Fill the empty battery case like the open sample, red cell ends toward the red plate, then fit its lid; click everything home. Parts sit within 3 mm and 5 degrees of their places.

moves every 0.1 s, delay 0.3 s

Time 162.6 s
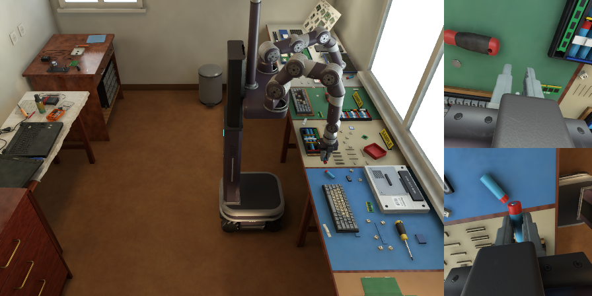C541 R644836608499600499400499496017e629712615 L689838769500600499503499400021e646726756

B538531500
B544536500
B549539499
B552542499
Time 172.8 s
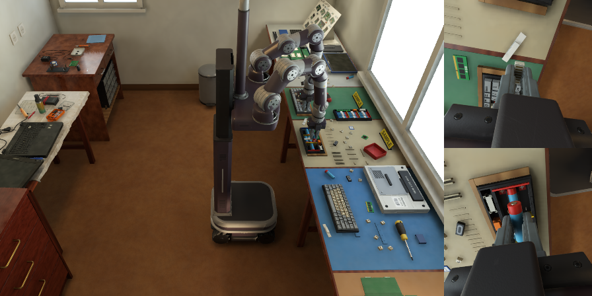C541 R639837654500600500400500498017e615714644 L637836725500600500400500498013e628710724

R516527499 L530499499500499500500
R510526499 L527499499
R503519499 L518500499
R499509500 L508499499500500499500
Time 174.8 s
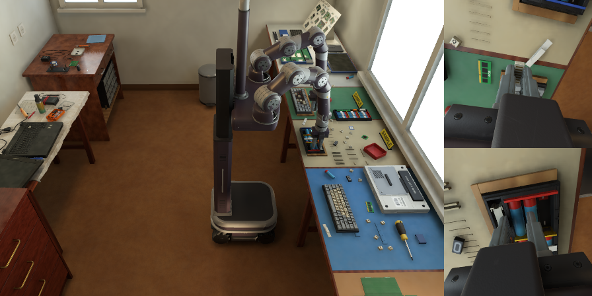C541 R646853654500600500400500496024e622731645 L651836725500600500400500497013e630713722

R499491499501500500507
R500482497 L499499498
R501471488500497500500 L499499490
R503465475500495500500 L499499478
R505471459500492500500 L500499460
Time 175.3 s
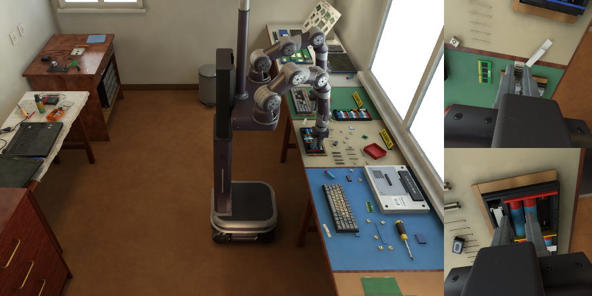C541 R646852654500600500400500496029e621729645 L651836725500600500400500497013e630713722

R507483447500490500500 L501499445
R508493441499488500500 L501499437
R508498440499488500500 L500499435
R508500440499488500500 L500499434
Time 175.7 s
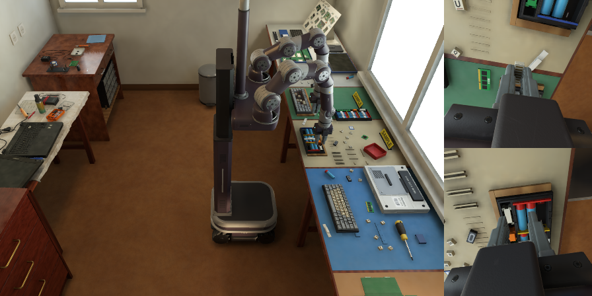C541 R647840645500600501401500489031e621718637 L651836716500600500400500496013e630712715

R508499441499488500500 L501500434
R508499440499488500500 L500502434
R508500441499488500500 L500505435
R508500443499489500500 L501514440
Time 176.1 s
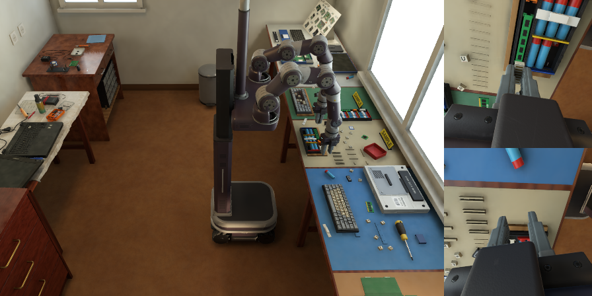C541 R651838620500600501404500473031e623716620 L652836689500600501400500497013e629713694

R506500448499489500500 L501523448
R505499460499492499500 L500525466
R503499475499495499500 L500522484
R501499489 L500513497
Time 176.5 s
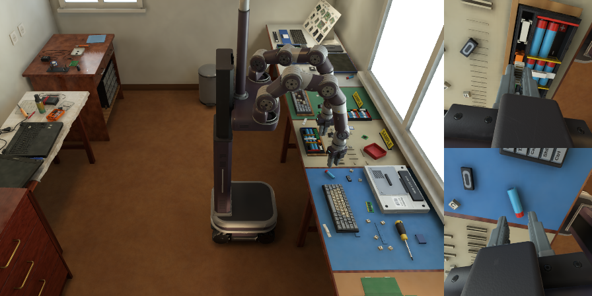C541 R654838596500600501410500457031e624718603 L653839662500600501400500496013e625720676

R500499497499499500500 L499504501
hold
hold
hold
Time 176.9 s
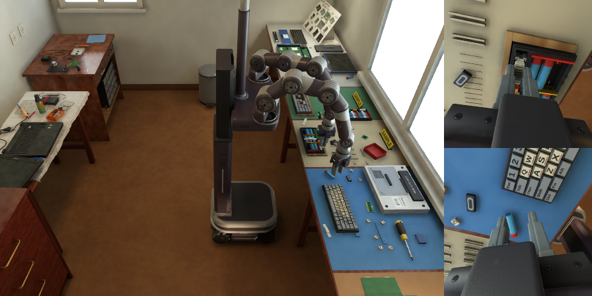C541 R655838583500600501414501450031e623720595 L653848653500600500400500497013e625730670

hold
R499498502
L500499502
R499499502
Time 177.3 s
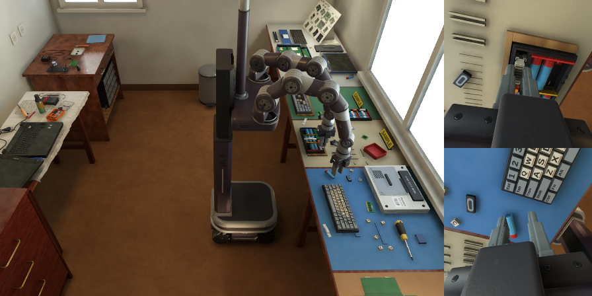C541 R655838583500600501414500449031e623720595 L653848653500600500400500497013e625730670

hold
hold
hold
L497503501
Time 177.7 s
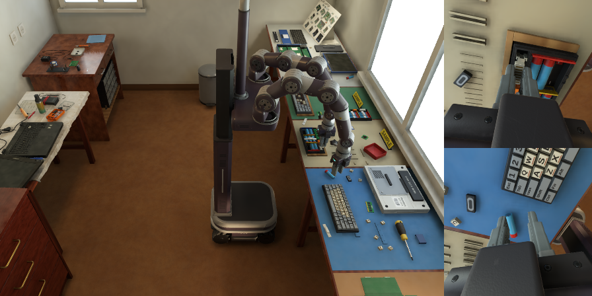C541 R655838584500600501414500449031e623720595 L653848653500600500400500497013e625730670

L496508502
L496510502
L498509501
L499508501
L499508501
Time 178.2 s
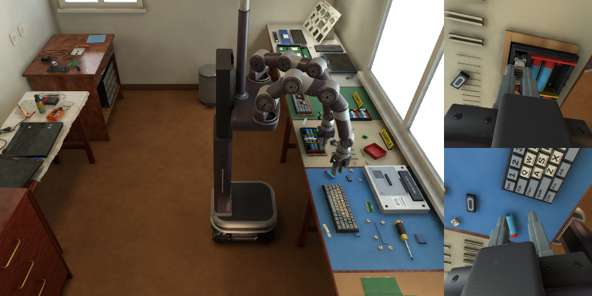C541 R655838583500600501414500449031e623720596 L652851653500600500400500497013e625731670

L499510501
L499513501
L499513501501500500500
L499512501
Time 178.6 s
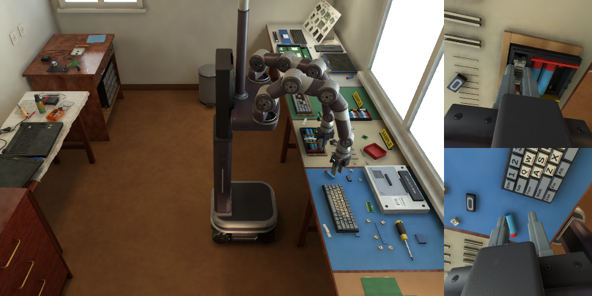C541 R655838584500600501414500449031e623720596 L652852653500600500400500497013e625733670

L499507501
L499503501
L499501501
L499500501500500500510
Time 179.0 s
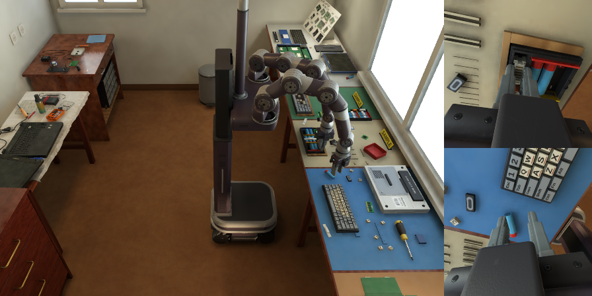C541 R655838584500600501414501449031e623720596 L652853653500600501400500497013e625734670

R499498501 L499499501500500500507
hold
hold
hold
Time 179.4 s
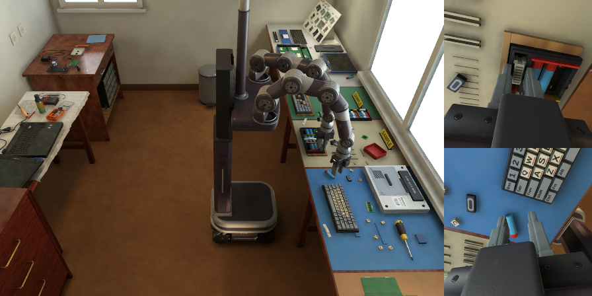C541 R655838583500600501414500449031e623720595 L652853653500600501400500497022e625733670

hold
L499491500499500500510
R499499502 L499482503499498500500
R499499509 L499471514500491500500
R498500519 L499465527500481500500
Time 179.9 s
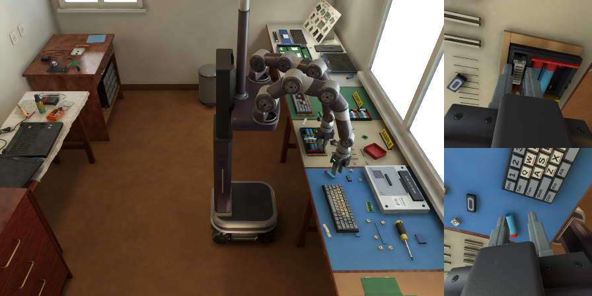C541 R655838583500600501414500449031e623720596 L652853653500600501400500497019e625733670

R498504533499500500500 L498471542500469500500
R498509541 L498483554501460500500
R498514533 L498493560501456500500
R498515518 L497498562501455501500
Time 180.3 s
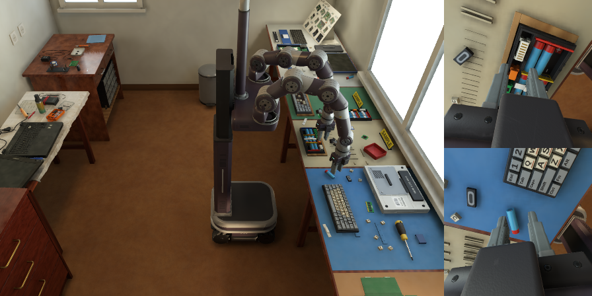C541 R655838589500600501414500450031e623719598 L652840660500600500403500478029e625722674

R499510506 L497499561500455501500
L497499560501455500500
L497499559501457500500
L497500555501460500500
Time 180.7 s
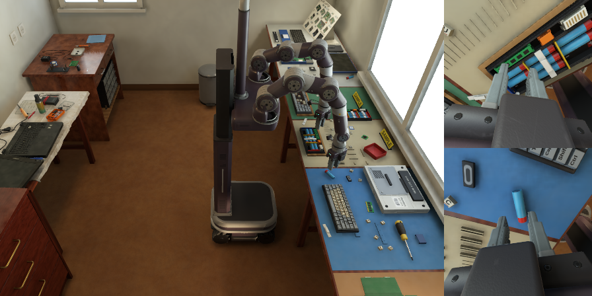C541 R655844600500600500414499449031e626723606 L652838685500600500434500425030e628715689

R499499501 L498500542501469500500
L499500527501480500500
L499500513501490500500
hold
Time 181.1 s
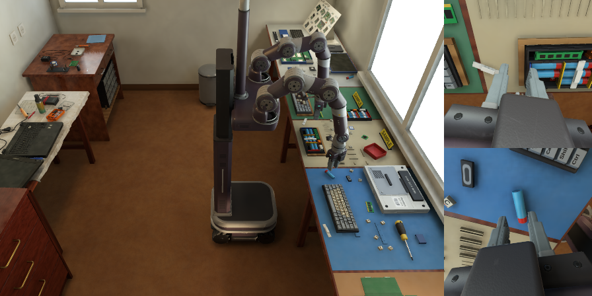C541 R655845600500600500414500449031e626724606 L651838708500600500488500401029e630714708

hold
hold
R497504499
R496509499
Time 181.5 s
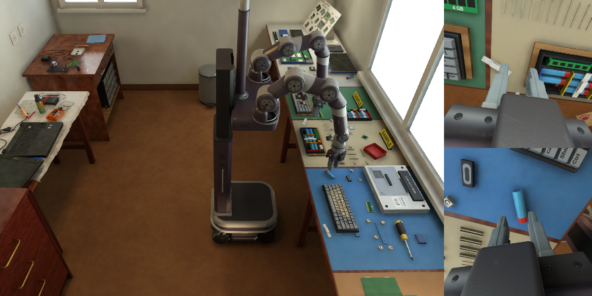C541 R655845600500600500414500449031e626724606 L651838713500600500501500400029e630714713

R496515499
R498517500
R499515500
R499511500
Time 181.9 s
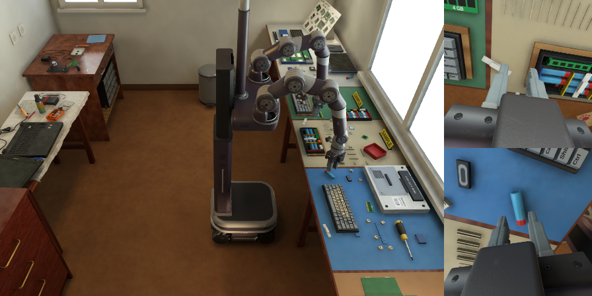C541 R654847600500600500414500449031e626726606 L651838713500600500501500400029e630714713

R499505500
R499501500
hold
hold
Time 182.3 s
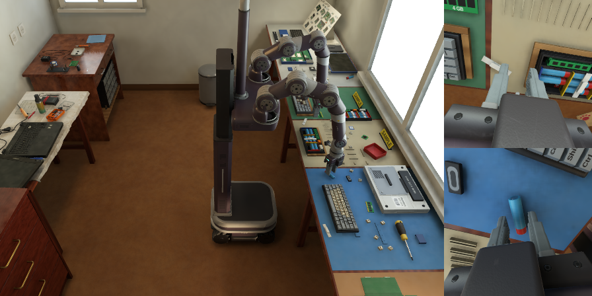C541 R654854600500600500414500449031e628731606 L651838713500600500501500400029e630714713

hold
R499506500
R499512500
R499510500
R499504500500500500469
hold
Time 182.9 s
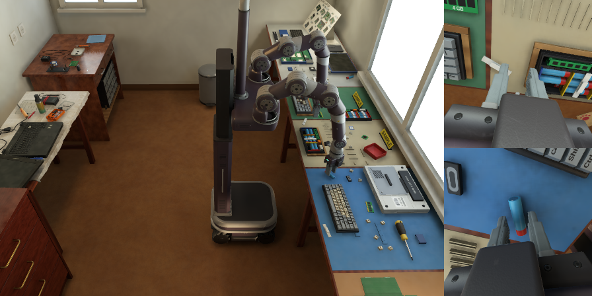C541 R654855600500600500414500449031e628733606 L651838713500600500501500400029e630714713

R499500501
hold
R499498500
R499491500
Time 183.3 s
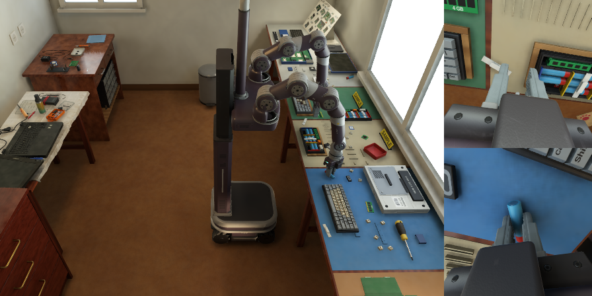C541 R654858600500600500414500449017e628736605 L651838713500600500501500400029e630714713

R499479501500499500500
R497462505500494500500
R495451510500486500500
R492457521500471500500
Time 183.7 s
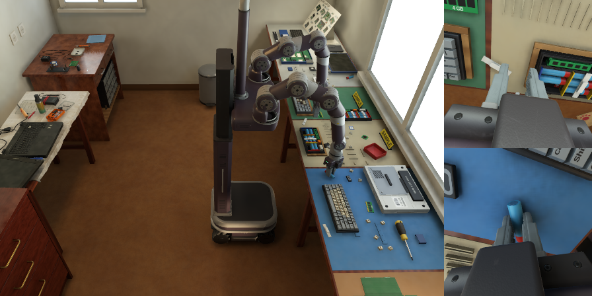C541 R654857600500600500414500449017e628734605 L651838713500600500501500400029e630714713

R488473530500458501500
R486487535500452501500
R486494536500450500500
R486498536500450500500
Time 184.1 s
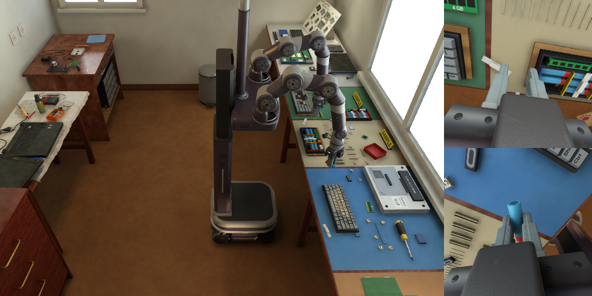C541 R652840604501600500427500432017e624719609 L651838713500600500501500400029e630714713

R486499535500450501500
R487499535501451500500
R486499535501450500500
R485500535500450500500
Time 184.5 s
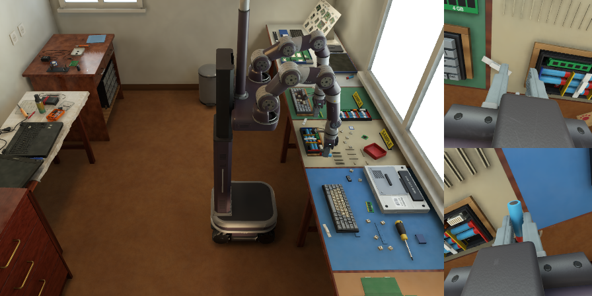C541 R647837619500600499489499401017e621714620 L651838713500600500501500400029e630714713

R486500535500451500500
R486502535500451500500
R486506535501451500500
R487514534501452500500
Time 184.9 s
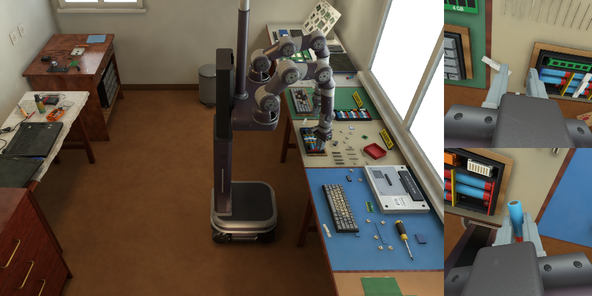C541 R642836634500600499558499418017e619713630 L651838713500600500501500400029e630714713

R488522531500457500500
R492524521500471500500
R496522510501486500500
R498513503501495500500
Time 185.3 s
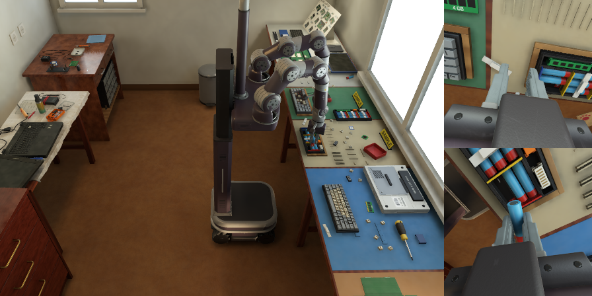C541 R637840648500600500597500476017e616716641 L651838713500600500501500400029e630714713

hold
hold
hold
hold
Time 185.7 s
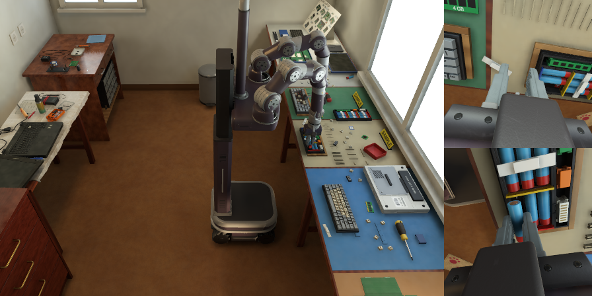C541 R635849654500600500600500503017e617724647 L651838713500600500501500400029e630714713

hold
R500499498
hold
hold
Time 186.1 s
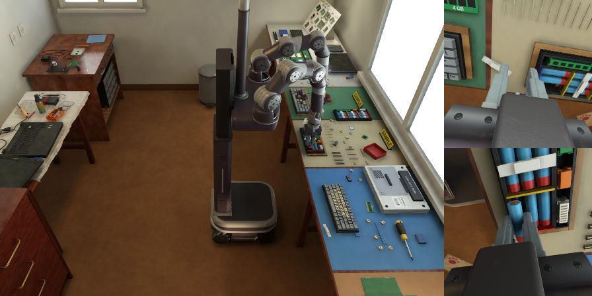C541 R634849654500600500600500503017e617724647 L651838713500600500501500400029e630714713

hold
R499501500
R500503501
R500504501
R499505500
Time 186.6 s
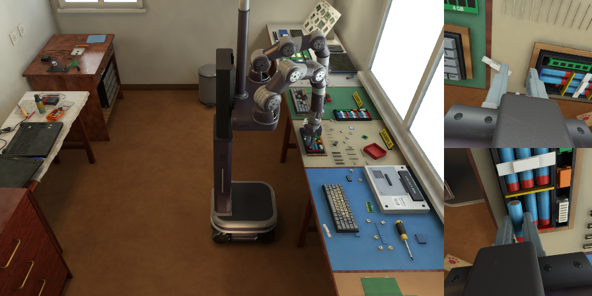C541 R635848654500600500600500503017e617724647 L651838713500600500501500400029e630714713

R499505500
R499505500
R499505499
R499504499500499500510
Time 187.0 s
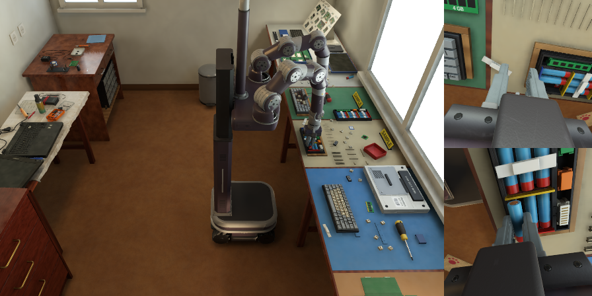C541 R635850654500600500600500503017e618726647 L651838713500600500501500400029e630714713

R499501499500500500507
hold
R499499500500500499500
hold
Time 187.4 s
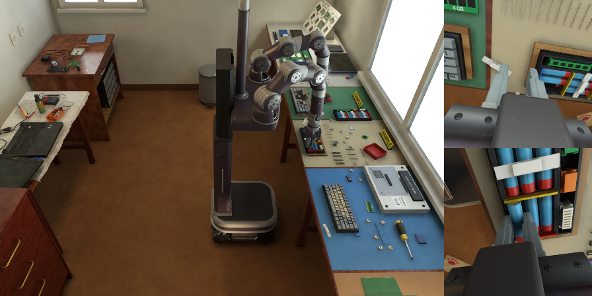C541 R635853654500600500600500504022e618728647 L651838713500600500501500400029e630714713

hold
R499490499
R499480497500502500500
R500469484500509500500
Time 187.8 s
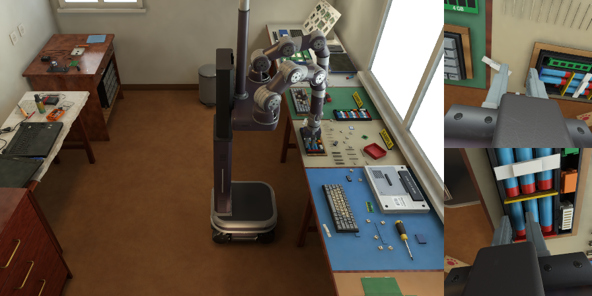C541 R635853654500600500600500504024e618728647 L651838713500600500501500400029e630714713

R499464468500518500500
R499472451500528500500
R499486440500535501500
R499496435500538501500
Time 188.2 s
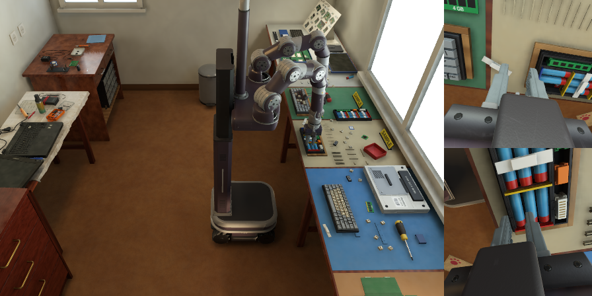C541 R635845652501600500600499499024e617721645 L651838713500600500501500400029e630714713

R499499434500538500500
R499500434499539500500
R498500434499539501500
R498500434499539500500
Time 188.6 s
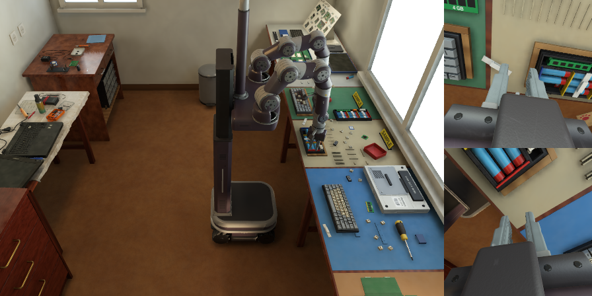C541 R635838629500600501589500454024e618713627 L651838713500600500501500400029e630714713

R499500434499538500500
R499499434499538500500
R499499433499539500500
R498500434499539500500
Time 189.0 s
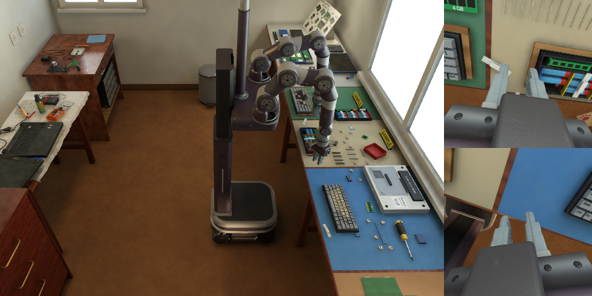C541 R634838602500600501551500414024e618713606 L651838713500600500501500400029e630714713

R499500434499539500500
R499500434499539500500
R499500434499539500500
R499499434499538500500
